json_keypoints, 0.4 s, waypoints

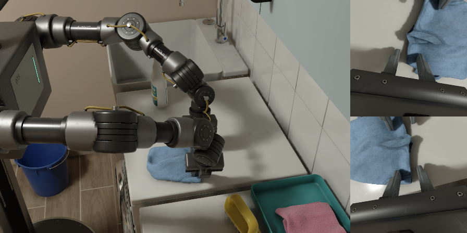R 646 -101 28, -10 46 -88, 99 10 -6, 36. L 642 9 26, -4 -19 -98, -99 -13 6, 36. Base. Camera 612 -1078 995, -3 80 -61, 100 2 -3
{"right": {"points": [658.0, -155.8, 134.5, 618.6, -103.8, 30.0, 674.2, -98.3, 26.8]}, "left": {"points": [646.7, 31.0, 144.2, 614.1, 4.8, 28.3, 669.9, 12.2, 24.6]}, "base": [0.0, 0.0, 0.000]}

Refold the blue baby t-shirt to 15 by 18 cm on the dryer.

{"right": {"points": [657.0, -154.8, 128.3, 617.9, -102.7, 23.7, 673.5, -97.3, 20.5]}, "left": {"points": [646.0, 31.1, 136.0, 613.6, 4.9, 20.0, 669.4, 12.3, 16.4]}}
